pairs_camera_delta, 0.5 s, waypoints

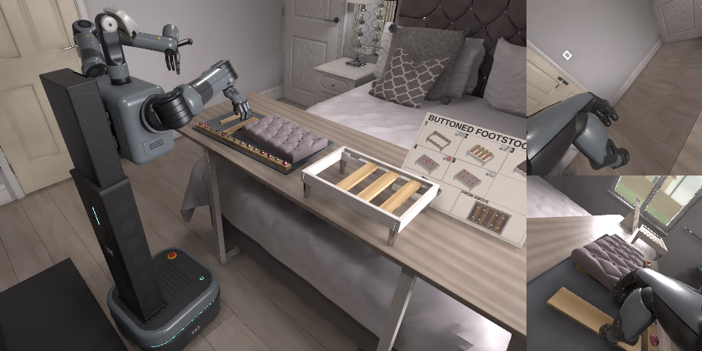R -106 -298 1667, 7 79 61, 72 38 -58, 52, tips 17 12 124, 27 81 125, 6 81 125, -16 81 121. L -448 -550 1768, 1 82 58, 38 53 -76, 52, tips 17 -13 124, 27 -81 125, 6 -81 124, -16 -81 121. Base. Camera 767, -2 -83 -56

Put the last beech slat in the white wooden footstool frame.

R: position x=+4 y=+40 z=+38 rotation rx=+0.3 ry=-1.4 rz=-0.6 grip=+1 thumb thumb_x=+0 thumb_y=+0 thumb_z=+0 index index_x=+0 index_y=+0 index_z=+0 middle middle_x=+0 middle_y=+0 middle_z=+0 ring ring_x=+0 ring_y=+0 ring_z=+0 | L: position x=+0 y=+0 z=+0 grip=+1 thumb thumb_x=+0 thumb_y=+0 thumb_z=+0 index index_x=+0 index_y=-1 index_z=+0 middle middle_x=+0 middle_y=+0 middle_z=+0 ring ring_x=+0 ring_y=+0 ring_z=+0 | base forward=+0 left=+0 turn_left=+0.0
